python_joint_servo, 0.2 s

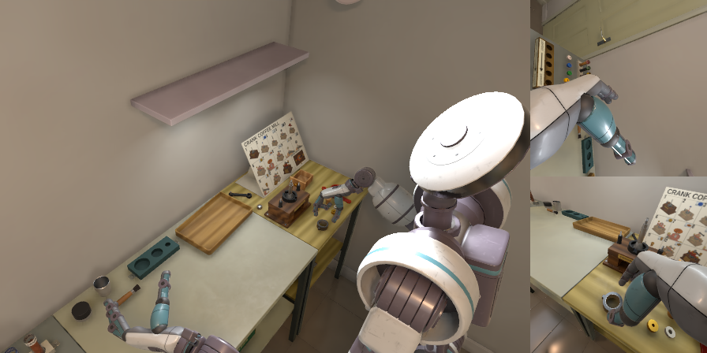R joints 2 27 19 120 59 -79 -4, 484 -340 862, -8 37 -92, 98 22 0, 41, tips 21 16 153, 21 100 155, 8 55 93. L joints 15 20 48 134 49 -66 97, 540 543 1251, 88 -47 11, -47 -80 36, 119, tips 21 14 152, 30 -130 154, 6 -130 154. Torso joints 530. Base. Camera 38 754 2001, 46 -63 -63, -79 -62 4
right.servo_j([0.041, 0.466, 0.327, 2.093, 1.021, -1.371, -0.072])
right.gripper.move(0.041)
right.move_thumb(0.021, 0.016, 0.153)
right.move_index(0.021, 0.100, 0.155)
right.move_middle(0.008, 0.055, 0.093)
left.servo_j([0.266, 0.347, 0.838, 2.332, 0.857, -1.156, 1.694])
left.gripper.move(0.119)
left.move_thumb(0.021, 0.014, 0.152)
left.move_index(0.030, -0.130, 0.154)
left.move_middle(0.006, -0.130, 0.154)
torso.move(0.530)
base.move(0.000, 0.000, 0.000)

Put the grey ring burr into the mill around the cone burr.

right.servo_j([0.039, 0.462, 0.322, 2.091, 1.015, -1.365, -0.074])
right.move_index(0.021, 0.101, 0.155)
right.move_middle(0.008, 0.055, 0.092)
